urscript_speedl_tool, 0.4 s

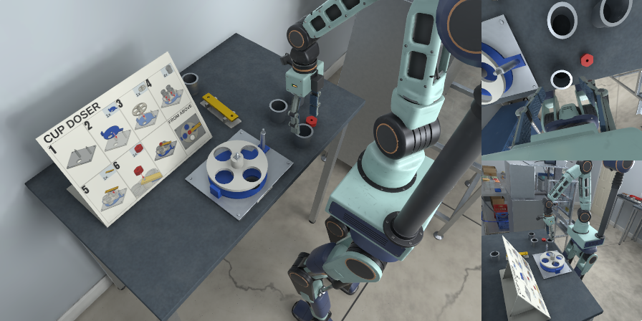R 187 850 777, 12 99 -11, 65 0 76, 83. Base. Camera 959, 0 81 59, 100 0 0

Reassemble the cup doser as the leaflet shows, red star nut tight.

speedl(in_tool([0.000, 0.007, 0.023, 0.00, -0.01, 0.03]), a=5)
rq_move(102)
set_base([0.000, 0.000, 0.000])
